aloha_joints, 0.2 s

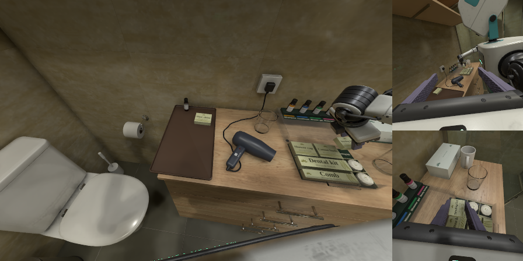R joints 98 88 -108 110 -132 98 123, 355 -630 97, -3 -68 -73, -99 13 -9, 46. L joints 1 45 56 126 -35 92 -31, 249 255 383, 18 -98 -7, -98 -18 -9, 128. Torso joints 370. Base. Camera 148 -14 488, 66 -11 -74, -17 -99 0
[0.017, 0.782, 0.977, 2.200, -0.604, 1.614, -0.547, 1.00, 1.702, 1.532, -1.892, 1.922, -2.305, 1.719, 2.149, 0.36, 0.370, 0.000, 0.000, 0.000]

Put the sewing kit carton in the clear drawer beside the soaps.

[0.017, 0.782, 0.978, 2.200, -0.604, 1.614, -0.547, 1.00, 1.665, 1.519, -1.899, 1.806, -2.292, 1.698, 2.205, 0.34, 0.370, 0.000, 0.000, 0.000]
